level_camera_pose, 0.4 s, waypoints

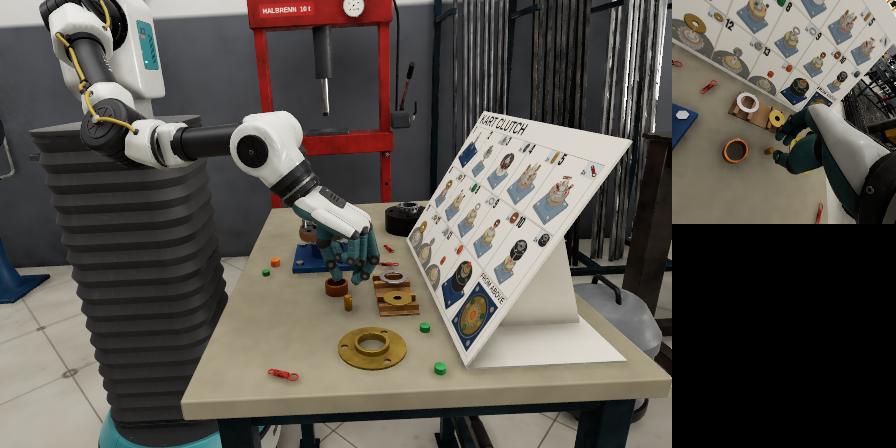R 2 272 567, 0 100 0, 99 0 -16, 14, tips 15 32 124, 24 61 125, 6 61 126, -10 40 66, -21 39 60. Base. Camera 1185, -2 32 95, 100 5 0
R501568392500600500599500484014t500500500i500500500m500500500r500500500l500500500 B500500500

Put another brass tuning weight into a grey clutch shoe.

R500573391500600500599500483024t500495500i500505500m500505500
